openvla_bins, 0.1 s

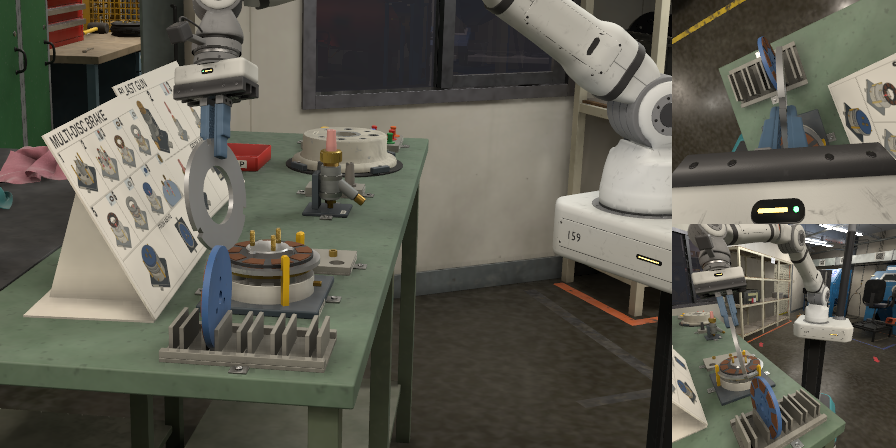R -167 -102 1544, 0 99 -17, -91 7 41, 7. Base. Camera 545, 2 -97 -25

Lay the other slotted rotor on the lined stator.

136 132 137 115 158 119 0 128 128 128
